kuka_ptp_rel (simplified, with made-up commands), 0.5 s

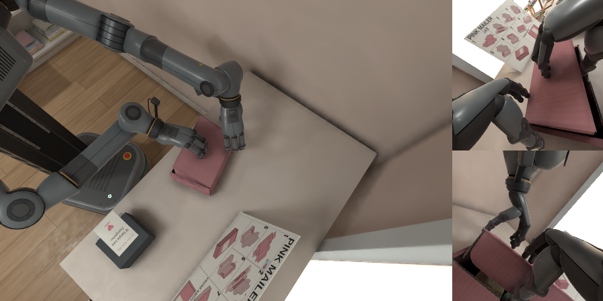R joints 47 21 -71 86 -16 -73 91, 644 42 110, 48 -3 -88, 88 -6 48, 56, tips 16 -7 123, 25 66 126, 6 64 125, -14 65 122. L joints 60 19 -28 45 63 -72 -45, 723 116 92, -4 8 -100, -45 89 9, 82, tips 17 3 124, 28 -94 125, 6 -96 125, -17 -96 121. Torso joints 615. Base. Camera 805 -255 878, -9 37 -92, 97 25 1

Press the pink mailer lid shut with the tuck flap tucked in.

R: PTP_REL {A1 1.75, A2 -1.91, A3 4.44, A4 -2.14, A5 13.39, A6 -0.59, A7 -8.28}
R: GRIP(39.8)
R: SET_thumb({thumb_x -0.6, thumb_y 0.9, thumb_z 0.3})
R: SET_index({index_x -0.1, index_y -4.0, index_z -0.8})
R: SET_middle({middle_x 0.0, middle_y -0.7, middle_z 0.1})
L: PTP_REL {A1 0.44, A2 -0.30, A3 -0.07, A4 -1.23, A5 0.22, A6 0.32, A7 -0.59}
L: GRIP(79.7)
L: SET_index({index_x 1.1, index_y -1.8, index_z 0.2})
